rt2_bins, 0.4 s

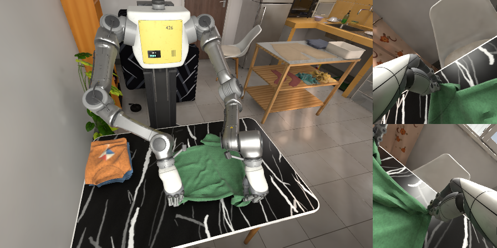R 795 -49 784, 15 2 -99, 98 11 15, 0, tips 18 46 134, 27 55 136, 4 52 134, -11 51 131. L 848 219 797, -2 0 -100, -100 -7 2, 0, tips 18 -48 134, 27 -58 137, 7 -47 133, -11 -51 131. Base. Camera 1094 -113 1461, -71 20 -67, 23 97 4

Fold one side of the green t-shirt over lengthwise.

0 121 127 132 129 118 120 254 128 128 128 128 128 128 128 128 128 128 128 128 109 127 148 130 109 130 255 128 128 128 128 128 128 128 128 128 128 128 128 128 128 128
